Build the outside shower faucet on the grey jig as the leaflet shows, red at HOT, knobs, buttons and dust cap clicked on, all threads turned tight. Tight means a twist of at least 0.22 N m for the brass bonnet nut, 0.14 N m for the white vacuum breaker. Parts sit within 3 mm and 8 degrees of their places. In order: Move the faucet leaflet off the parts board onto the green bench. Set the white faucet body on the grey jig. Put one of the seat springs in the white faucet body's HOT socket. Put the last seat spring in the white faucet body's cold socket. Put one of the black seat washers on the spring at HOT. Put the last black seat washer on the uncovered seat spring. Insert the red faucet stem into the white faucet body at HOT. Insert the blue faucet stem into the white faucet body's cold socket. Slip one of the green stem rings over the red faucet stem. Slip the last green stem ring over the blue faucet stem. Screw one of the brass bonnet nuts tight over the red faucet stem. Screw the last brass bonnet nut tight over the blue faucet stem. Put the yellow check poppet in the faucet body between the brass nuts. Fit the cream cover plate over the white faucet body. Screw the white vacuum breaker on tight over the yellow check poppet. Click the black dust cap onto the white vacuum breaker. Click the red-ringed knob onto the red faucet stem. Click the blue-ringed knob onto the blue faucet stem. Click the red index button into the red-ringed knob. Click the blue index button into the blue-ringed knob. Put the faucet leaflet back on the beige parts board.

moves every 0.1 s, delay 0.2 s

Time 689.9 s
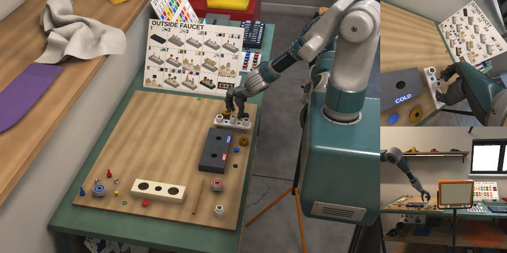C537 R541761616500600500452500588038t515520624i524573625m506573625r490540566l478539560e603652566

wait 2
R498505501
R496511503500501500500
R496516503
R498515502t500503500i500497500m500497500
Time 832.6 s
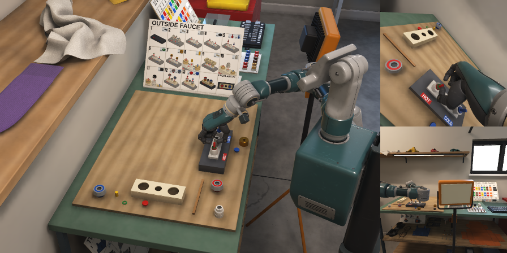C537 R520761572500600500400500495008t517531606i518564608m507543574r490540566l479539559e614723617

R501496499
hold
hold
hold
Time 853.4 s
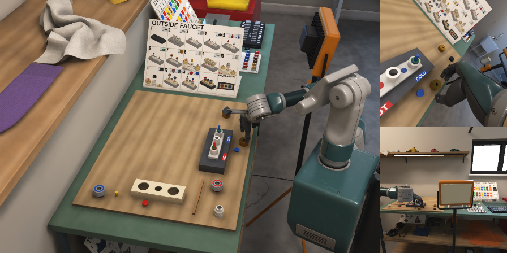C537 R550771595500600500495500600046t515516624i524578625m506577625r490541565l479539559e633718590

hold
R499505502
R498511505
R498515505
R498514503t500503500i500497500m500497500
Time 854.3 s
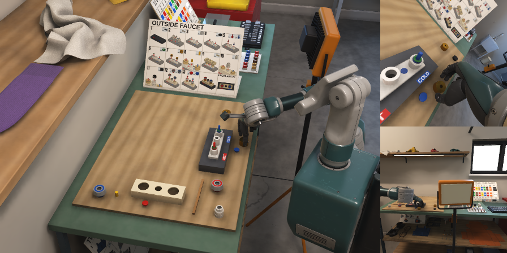C537 R549778598500600500495500600039t515520624i524574625m506573625r490540566l478539560e632720590

Rt500504500i500495500m500495500
Rt500505500i500495500m500495500
Rt500501500i500499500m500499500
Rt500507498i500497499m500497498r500500499l501500499
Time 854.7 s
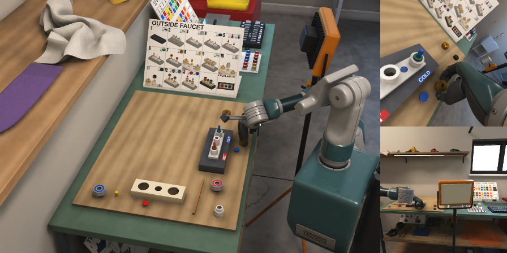C537 R549779598500600500495500600030t515523625i524569626m506568626r490540566l478539560e632720590

Rt501513497i499495498m500495497r500500497l501500497
Rt501515496i499493498m500493497
Rr500500497l501500497
Rm500493498r500500497l501500497
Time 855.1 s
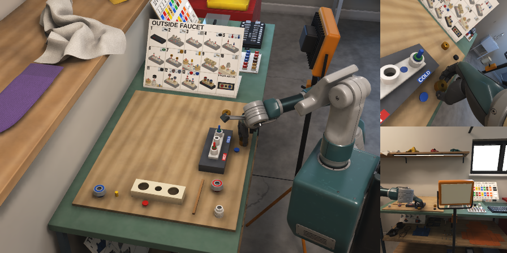C537 R549779598500600500495500600028t516524624i524568625m506567625r490540564l479539557e632720590

Rr500500497
Rr500500497l500500498
Rr500500497l500500498
R500494499500498500500
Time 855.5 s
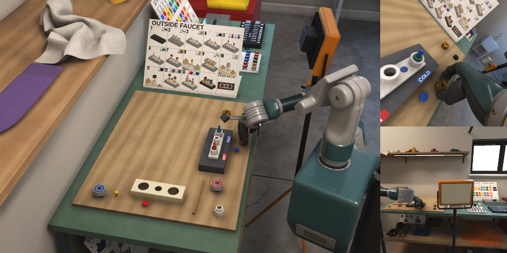C537 R549779598500600500495500600028t516525624i524568625m506567625r490540560l479539554e632720590

R500485498500495500500r500501498l500501498
R497474496500491500500
R493468491500488500500
R486466486500484500500r499501499l500501499
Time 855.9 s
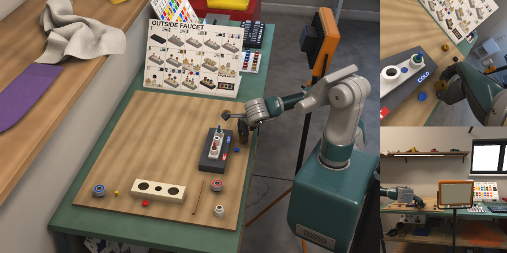C537 R548772597500600500487500599028t516525624i524568625m506567625r491541558l479540552e633719589

R481471481500482500500
R477476478500481500500
R476480476500480500500r500501499l500501500e489494504
R475483475500480500500
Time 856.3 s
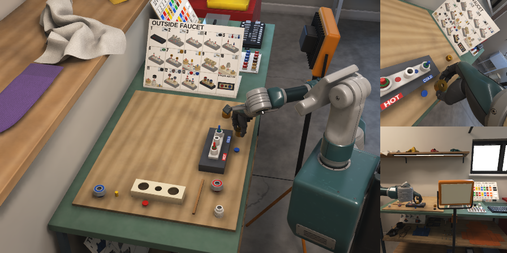C537 R542762591500600500466500594028t516525624i524568625m506567625r490542557l478541551e631717590

R474485474500481500500
R474486474500482500500
R474487475499482500500
R476489476499484500500
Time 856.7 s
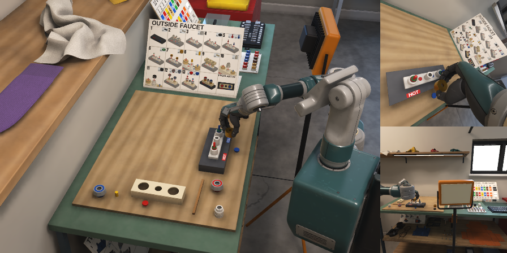C537 R532756581500600501442500581028t516525624i524568625m506567625r490542556l478542551e624715592

R479492479500488501500
R483496484500491501500
R488502490500494500500
R493505494500496500500
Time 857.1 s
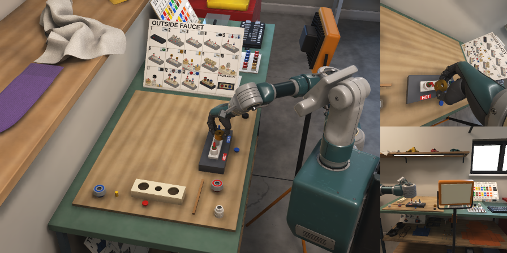C537 R523753573500600500428500569028t516525624i524568625m506567625r490542556l478542551e616715593

hold
hold
hold
hold
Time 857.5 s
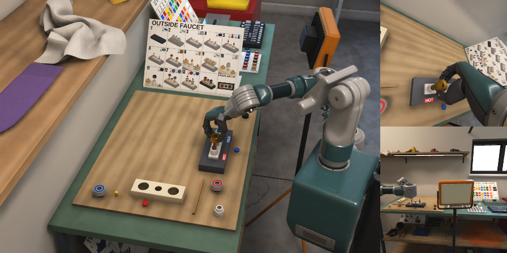C537 R521754572500600500425500567028t516525624i524568625m506567625r490542556l478542551e614716593

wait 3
R499500498t501519495i499490498m500490497r500501500
R497501498t501520495
R497503498t501521494i498489497m500489496
R498504498r500500499
R500505499
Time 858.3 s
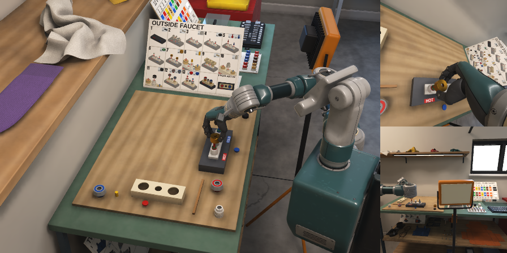C537 R520755572500600500425500567027t516525624i524567625m506567625r490543556l478542551e613716593

R500504499
R500504499
R500504498
R500505498
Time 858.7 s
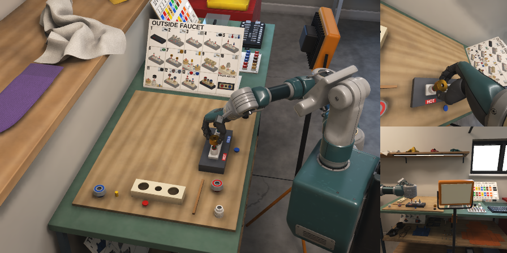C537 R520757572500600500425500567027t515525624i524567625m506567625r490543556l478542551e613717593

R501504498
R501504499
R501504499
R500505499
